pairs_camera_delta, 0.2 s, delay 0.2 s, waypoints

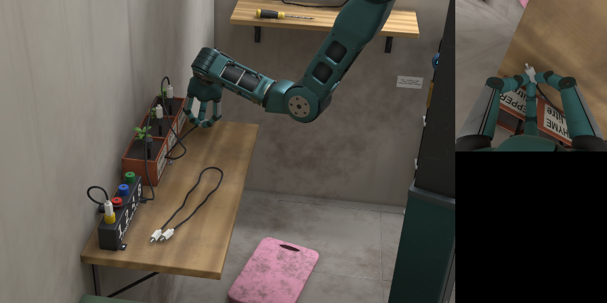R -73 -85 1867, -15 74 66, -12 65 -75, 9, tips 0 -12 151, 14 8 152, -8 5 151. Base. Camera 955, 2 -85 -53

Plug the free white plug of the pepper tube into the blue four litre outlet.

position x=+1 y=-17 z=-11 rotation rx=+0.0 ry=+0.0 rz=-0.1 grip=-9 thumb thumb_x=+0 thumb_y=+5 thumb_z=-2 index index_x=-10 index_y=-5 index_z=-5 middle middle_x=+7 middle_y=-4 middle_z=-4 | base forward=+0 left=+0 turn_left=+0.0
